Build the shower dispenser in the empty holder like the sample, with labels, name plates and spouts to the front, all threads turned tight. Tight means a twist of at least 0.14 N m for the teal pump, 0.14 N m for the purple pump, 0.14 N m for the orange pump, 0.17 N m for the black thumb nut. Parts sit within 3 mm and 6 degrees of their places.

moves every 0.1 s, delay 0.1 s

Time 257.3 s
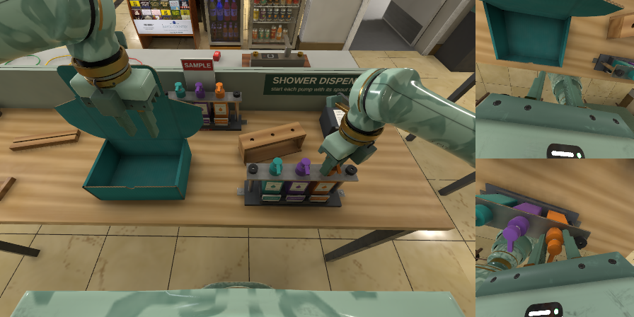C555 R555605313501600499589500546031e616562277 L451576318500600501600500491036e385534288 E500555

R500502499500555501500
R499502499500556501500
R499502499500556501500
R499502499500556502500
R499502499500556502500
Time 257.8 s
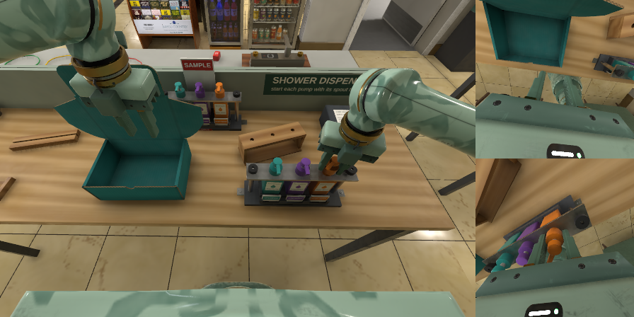C555 R555605313500600500587500451031e618557278 L451576318500600501600500491036e385534288 E500555

R499502499500556502500
R499501500500556502500
R499501500500556502500
R499501500500556502500
R499501500500556502500e501497499
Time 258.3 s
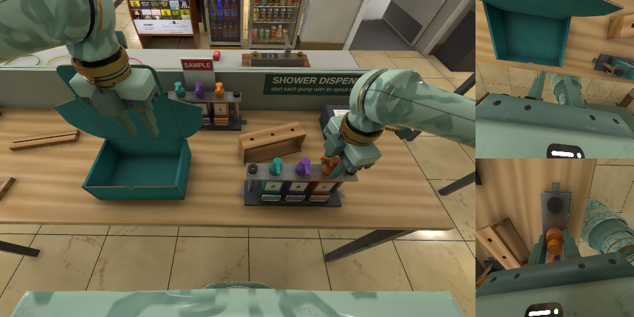C555 R555605313500600500503500400031e619552278 L451576318500600501600500491036e385534288 E500555

R499501500500556502500
R500501500500556501500
R500501500500556501500
R500501500500556501500
R500501500500556501500
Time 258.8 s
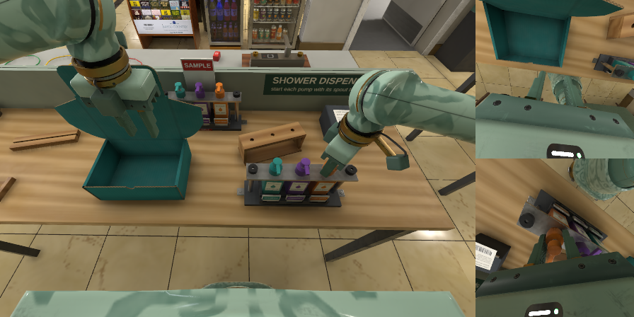C555 R555605314500600501416501446031e619549279 L451576318500600501600500491036e385534288 E500555

R500501499500556501500
R500501499500556501500
R500501499500556502500
R500501500500556502500
R500501499501553501500
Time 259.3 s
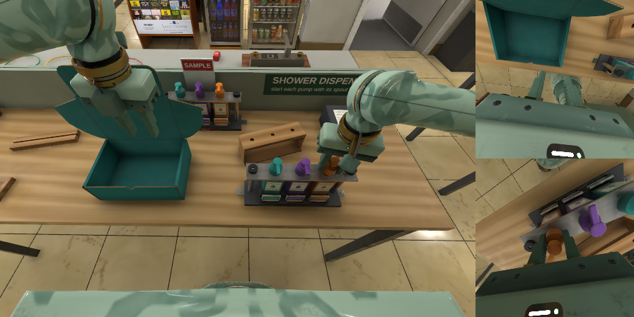C555 R555606314501600501410501544031e619545280 L451576318500600501600500491036e385534288 E500555

R500501499501534501500
hold
R500501500
hold
R500501500500500501513
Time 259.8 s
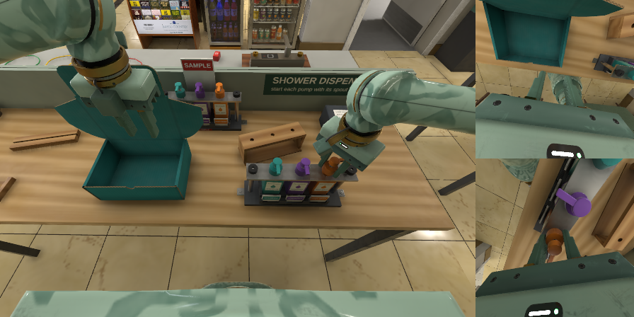C555 R555606314502600500434501575031e619543281 L451576318500600501600500491036e385534288 E500555

hold
hold
hold
R500497499
R500486499501496500500
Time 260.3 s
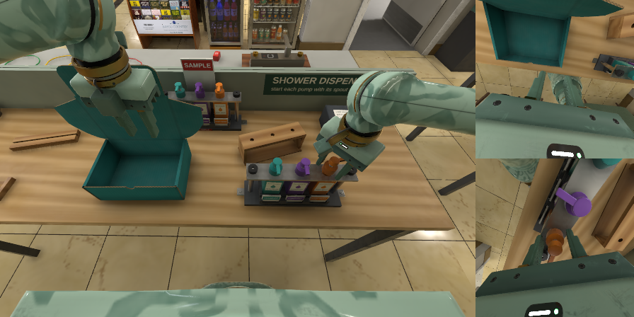C555 R555606314501600500434500575044e619544280 L451576318500600501600500491036e385534288 E500555

R500473500500491500500
R500470500500489500500
R500474499500485500500
R500485499500470499500
R500495500500454499500e500509500
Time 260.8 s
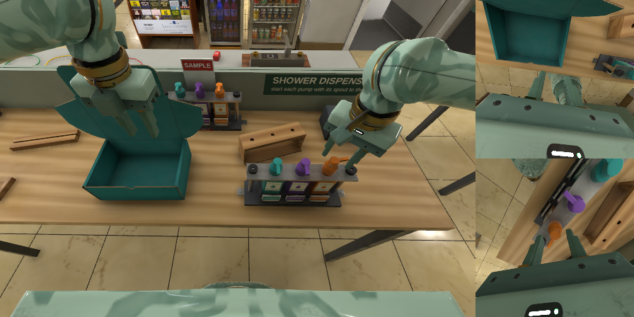C555 R555593314501600501415500552044e619538280 L451576318500600501600500491036e385534288 E500555

R500500500500446499500
R500500500500445499500
R500500499500444499500
R499500499500444499500
R500500499500444499500
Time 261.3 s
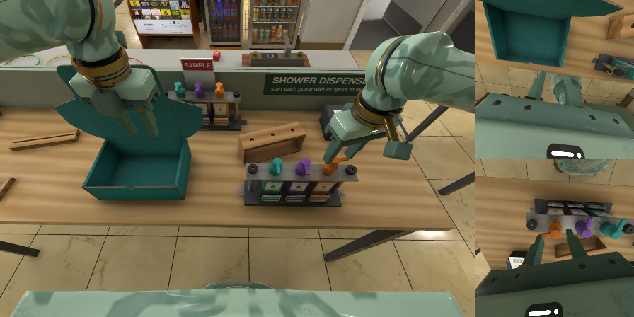C555 R555593314500600501411500454044e619544280 L451576318500600501600500491036e385534288 E500555

R500500500500444499500
R500500500500444499500e499514499
R500500499500445499500
R500500499500445499500
R500500500500444499500
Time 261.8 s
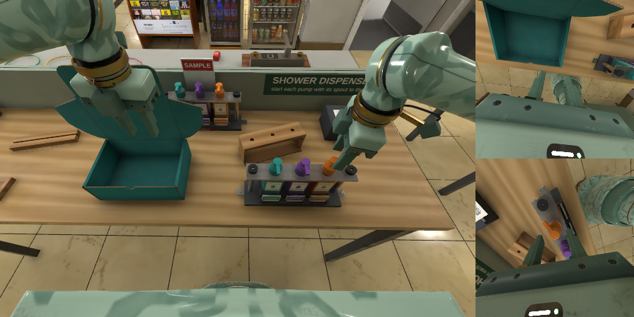C555 R555593314499600500494500400044e618550279 L451576318500600501600500491036e385534288 E500555

R500500500500444500500e496515500
R500499499501444500500
R500500499501445499500
R500500499501444499500
R500500500500444499500e494516500
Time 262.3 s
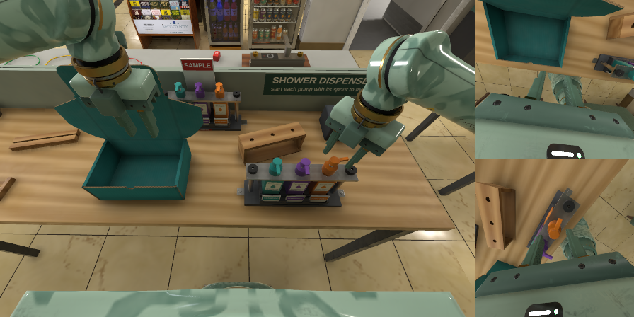C555 R555593313499600500583500445044e616557279 L451576318500600501600500491036e385534288 E500555

R500499500500444499500e496511500
R500500500501445499500e499503500
R500500499501445499500
R500499499500444499500e500502500
R500499500500444500500e501499500
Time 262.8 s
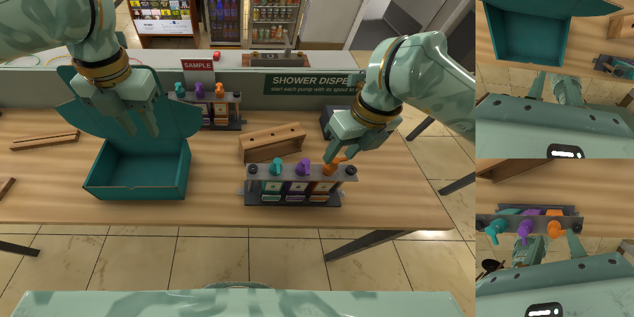C555 R555593313500600500590500544044e615560280 L451576318500600501600500491036e385534288 E500555

R500500500500444500500e501499499
R500502499501448499500e501500499
R500512499501465499500e501506496
R500523500500484500500e499516493
R500527500500494501500
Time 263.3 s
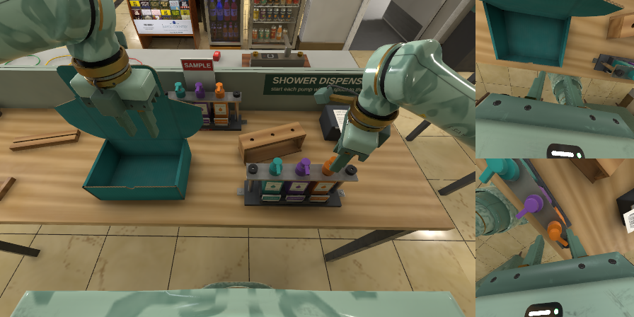C555 R555598314500600500537500593044e615563278 L451576318500600501600500491036e385534288 E500555

R500524500500496500500
R500514499
R500505500500499500460
R500500499500500500460
R501499499500500500460
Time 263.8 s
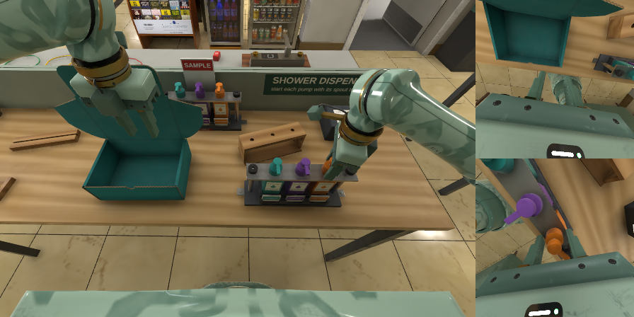C555 R555605313500600500533500594031e614569276 L451576318500600501600500491036e385534288 E500555

R500499500501500500490
R500499500500504500490
R500499500500524500490
R500499500500545501500
R500499500500555501500
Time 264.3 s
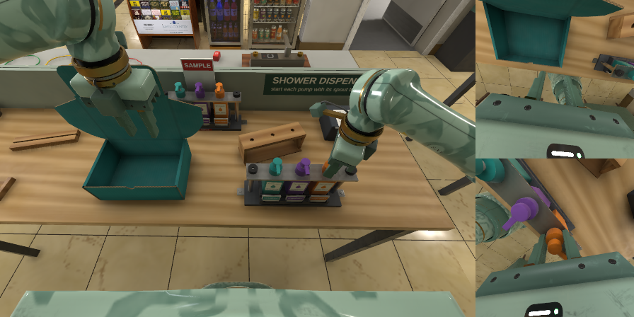C555 R555605314500600500563500578031e615566276 L451576318500600501600500491036e385534288 E500555

R500500500500557500500
R500500500500558500500e503491502
R500500500501558501500
R500500500501558501500
R500500500500557501500
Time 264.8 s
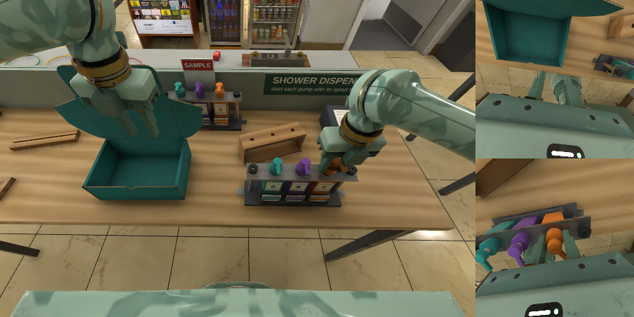C555 R555605313500600500598500482031e617560277 L451576318500600501600500491036e385534288 E500555

R500500501500557501500
R500500501500558501500
R500500501501558501500
R500500501501558501500
R500500501501557501500e503495499
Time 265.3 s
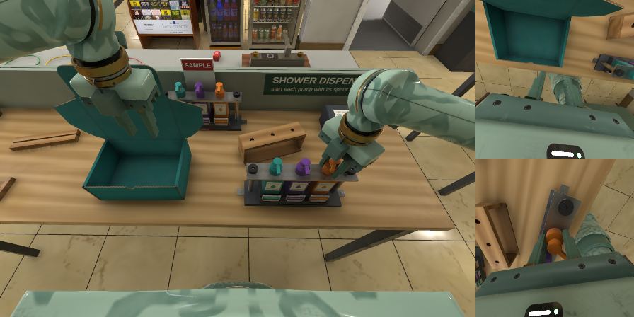C555 R555606313501600499531499405031e618554279 L451576318500600501600500491036e385534288 E500555

R500500500501557501500
R500500500501558501500
R500500500501558501500
R500500500501558501500
R500500500501557501500
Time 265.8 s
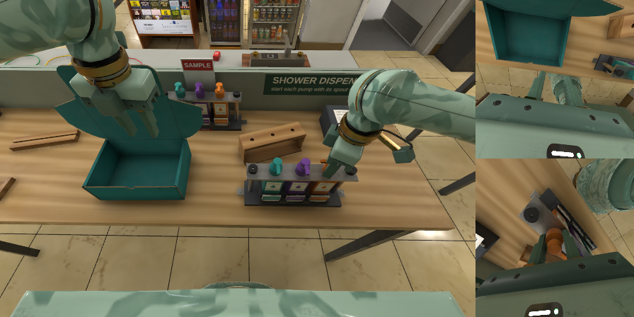C555 R555606314500600500432500427031e619550279 L451576318500600501600500491036e385534288 E500555

R500500500501557500500
R500500500500558500500
R500500500500558501500
R500499500500554501500
R500499500501534501500
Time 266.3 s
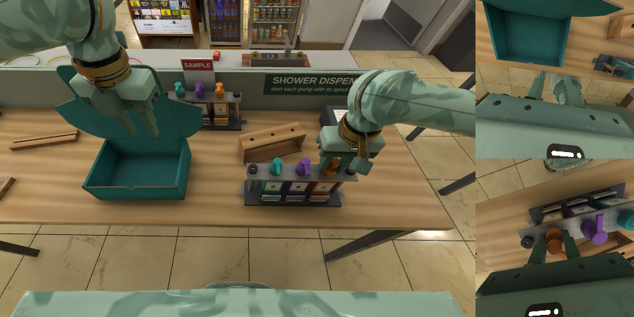C555 R555606314500600500403500523031e619545280 L451576318500600501600500491036e385534288 E500555

hold
hold
hold
hold
R500499500500500500513
hold
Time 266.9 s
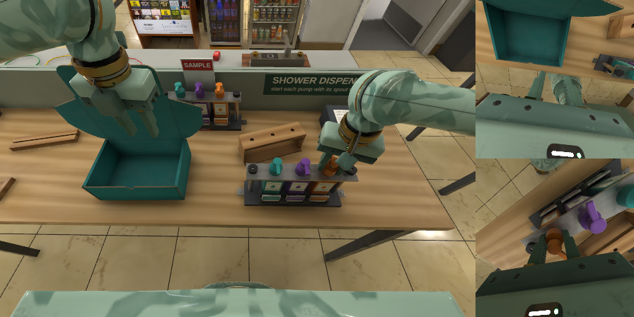C555 R555606314500600500406500533038e619545280 L451576318500600501600500491036e385534288 E500555

hold
hold
R500498499501497500500
R500487499501477500500
R500476499500456500500
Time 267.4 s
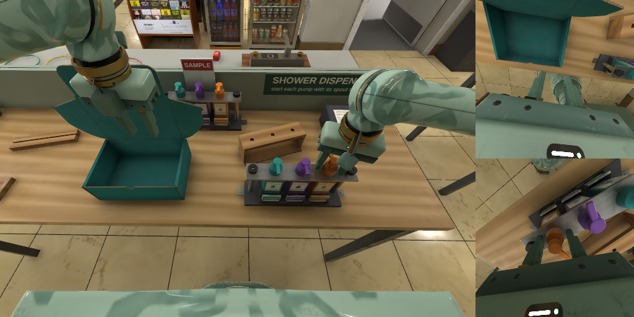C555 R555603313500600501402500520044e619544279 L451576318500600501600500491036e385534288 E500555

R500472499500446499500e499497501
R500476499500444499500
R500486499500443499500
R500495500500443499500
R499499500500444499500
